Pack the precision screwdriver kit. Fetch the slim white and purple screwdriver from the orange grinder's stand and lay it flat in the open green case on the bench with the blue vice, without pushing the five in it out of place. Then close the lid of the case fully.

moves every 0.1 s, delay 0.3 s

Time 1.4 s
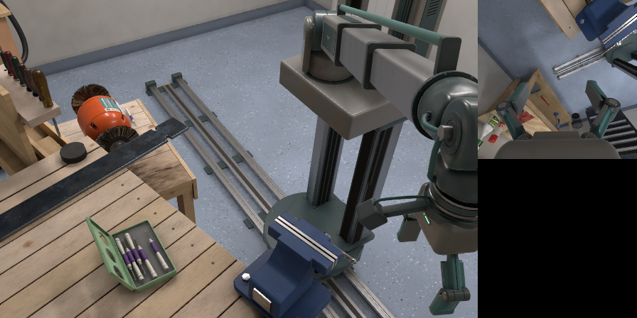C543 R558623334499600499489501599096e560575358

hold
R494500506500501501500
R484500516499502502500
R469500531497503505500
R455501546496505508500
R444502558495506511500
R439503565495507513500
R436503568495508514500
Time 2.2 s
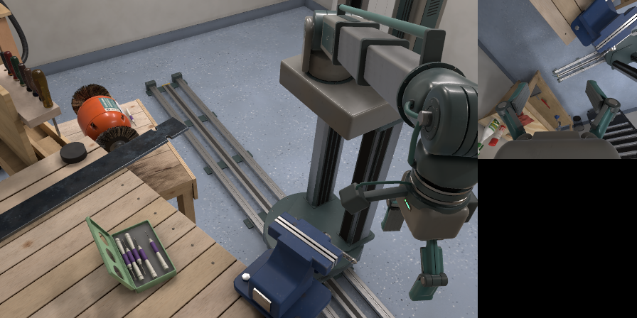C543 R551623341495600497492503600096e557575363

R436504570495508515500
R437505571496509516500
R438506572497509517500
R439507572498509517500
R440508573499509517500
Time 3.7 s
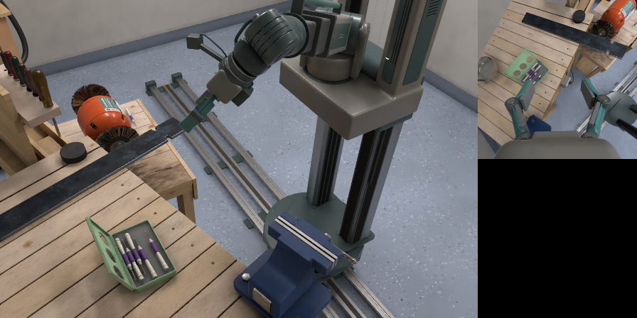C543 R474634434435576508527513596081e521600448

R456525581509517503500
R458526581509517502495
R461528581509516501500
R463530581508516500494
R464533581508516500500
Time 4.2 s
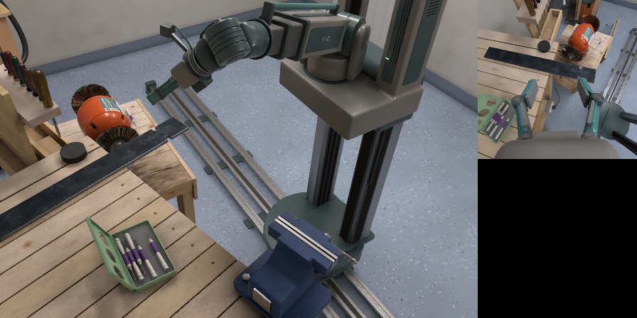C543 R453644469434568532547504588070e506612468

R465535581507515500495
R467537581506513500500
R469539580505512500494
R471542580504510501500
R473544579503508502495
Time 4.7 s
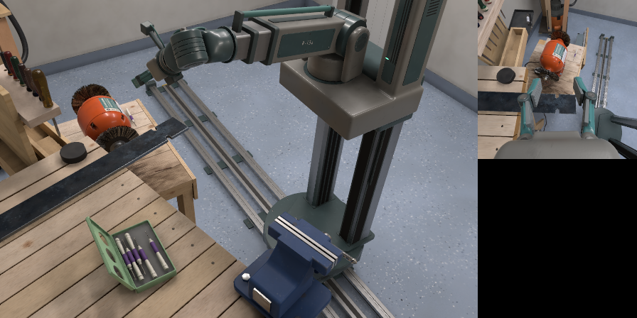C543 R437657504444563554566495575058e489626487

R475547578503506503500
R476549576502504504494
R477553574501502504500
R478556573500500505495
R479559570499499505500
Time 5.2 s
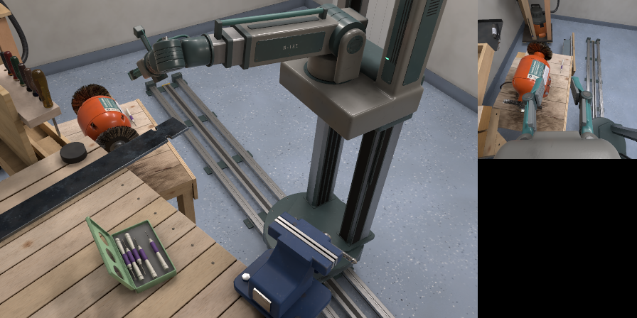C543 R425676539450558564576493565047e477643510

R479562568498497505500
R477566563497496504500
R476570559496495504500
R473572551496496502500
R471573542496498499500
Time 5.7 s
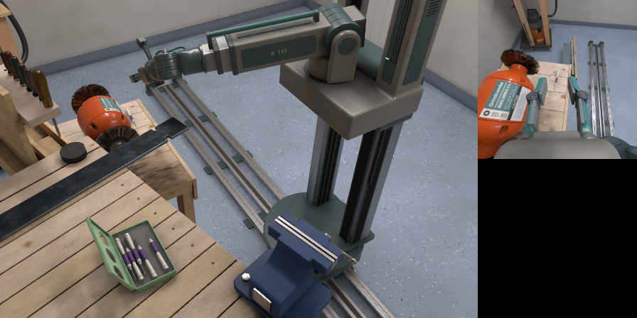C543 R415700570446555564575498566038e471664535

R471564530497500497500
R475550518499501496500
R483532509
R489518503500500498500
R494509501
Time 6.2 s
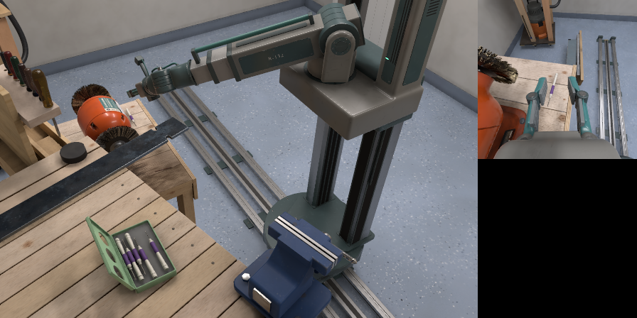C543 R404730589443557559573502568038e461687555

R497504500499500499500
R499502500
hold
hold
R499501500500500500493
